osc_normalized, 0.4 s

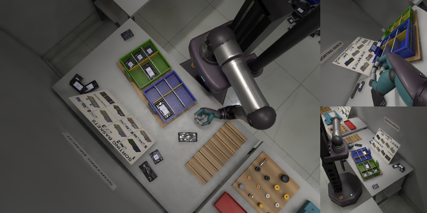R 256 261 851, 95 30 0, 30 -95 0, 0, tips 18 40 105, 21 49 107, 7 45 62, -10 43 56, -22 42 51. Base. Camera 473 262 1972, -7 -15 -99, -89 45 0

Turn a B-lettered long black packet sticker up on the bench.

[0.004, -0.002, -0.034, 0.000, 0.000, 0.000, 1.00, 0.000, 0.000, 0.000, 0.000, 0.000, 0.000, 0.000, 0.000, 0.000, 0.000, 0.000, 0.000, 0.000, 0.000, 0.000, 0.000, 0.000, 0.000]
